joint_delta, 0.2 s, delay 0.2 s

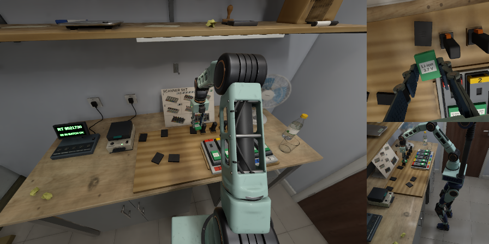R joints 3 39 5 84 -4 56 -11, 596 6 151, 1 1 -100, 25 -97 0, 41. Torso joints 419. Base. Camera 4 130 703, 74 -4 -67, -5 -100 0

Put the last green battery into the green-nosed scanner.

R583423489621510456425489 B500500500
